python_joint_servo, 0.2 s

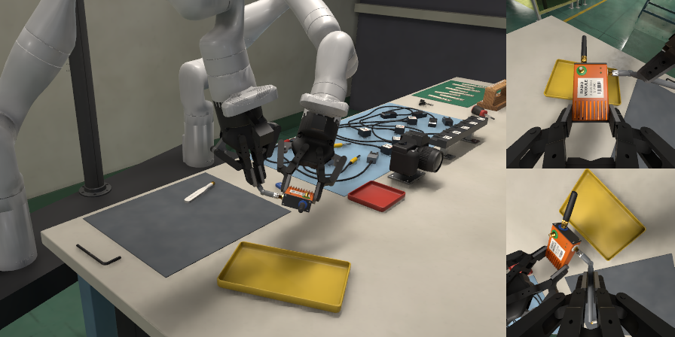R joints -130 -36 -114 83 -46 76 -13, 564 -155 166, 17 19 -97, -51 -82 -25, 7. L joints 2 46 -32 79 -32 37 69, 619 -73 116, 14 -73 -67, -93 -32 16, 49. Camera 973 -827 520, -48 78 -41, 85 53 2
right.servo_j([-2.276, -0.625, -1.992, 1.446, -0.805, 1.329, -0.233])
right.gripper.move(0.007)
left.servo_j([0.031, 0.801, -0.551, 1.386, -0.551, 0.638, 1.212])
left.gripper.move(0.049)

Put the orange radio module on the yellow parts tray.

right.servo_j([-2.279, -0.630, -1.995, 1.441, -0.809, 1.328, -0.234])
right.gripper.move(0.000)
left.servo_j([0.029, 0.801, -0.552, 1.386, -0.552, 0.639, 1.215])
left.gripper.move(0.040)
